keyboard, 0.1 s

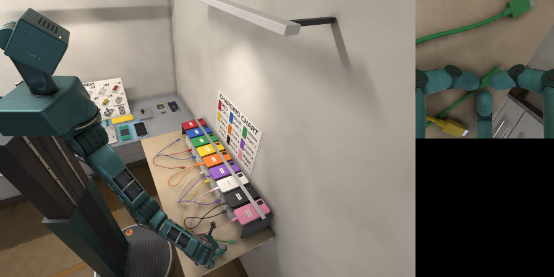R 73 1012 341, 45 89 4, 52 -22 -82, 15, tips 0 -16 136, 14 8 136, -14 8 136. Base. Camera 1016, 2 67 75, 100 -3 0

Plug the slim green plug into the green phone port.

> f1 s1 x7 thumb 0 4 0 index -3 -1 0 middle 3 -1 0
